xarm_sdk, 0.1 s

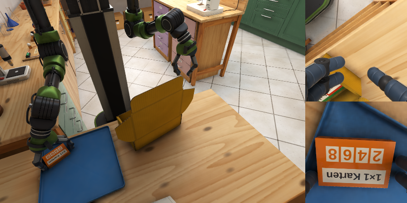R 524 -324 802, -1 1 -100, -53 85 1, 101, tips 0 -59 145, 12 59 147, -12 59 147. L 428 312 958, 13 -11 -98, 65 76 0, 29, tips 0 23 145, 12 -23 147, -12 -23 147. Base. Camera 994 -71 1407, -68 26 -69, 39 92 -5
right.set_servo_cartesian([523.6, -324.4, 801.5, 179.2, -0.4, -148.0])
right.set_gripper_position(681)
right.move_thumb(0.0, -59.4, 145.3)
right.move_index(11.5, 58.7, 146.9)
right.move_middle(-11.5, 58.8, 146.7)
left.set_servo_cartesian([428.0, 311.6, 957.7, -180.0, 10.1, 139.4])
left.set_gripper_position(198)
left.move_thumb(0.0, 23.5, 145.2)
left.move_index(11.5, -22.9, 146.9)
left.move_middle(-11.5, -22.9, 146.6)
base.move(0.0, 0.0, 0.0)

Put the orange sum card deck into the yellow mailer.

right.set_servo_cartesian([523.7, -324.7, 800.1, 179.2, -0.5, -147.6])
right.set_gripper_position(683)
right.move_thumb(0.0, -59.7, 145.2)
right.move_index(11.5, 59.1, 146.9)
right.move_middle(-11.5, 59.1, 146.7)
left.set_gripper_position(199)
left.move_thumb(0.0, 23.7, 145.2)
left.move_index(11.5, -23.2, 147.0)
left.move_middle(-11.5, -22.5, 146.7)
base.move(0.1, -0.1, 0.0)
